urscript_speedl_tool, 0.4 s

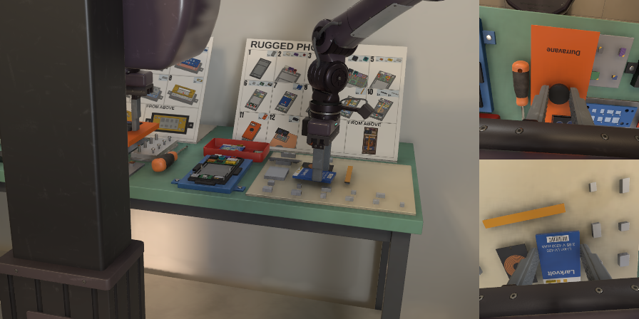R 187 403 1153, 0 100 0, -35 0 -94, 58. L -245 330 1230, 0 100 0, -97 0 24, 28. Base. Camera 1283, 1 31 95, 100 -2 0

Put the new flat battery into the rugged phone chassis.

speedl(in_tool([0.002, -0.001, -0.020, -0.01, 0.00, 0.00]), a=5) # right
rq_move(143) # right
speedl(in_tool([0.000, 0.000, 0.000, 0.00, 0.00, 0.00]), a=5) # left
rq_move(255) # left
set_base([0.000, 0.000, 0.000])
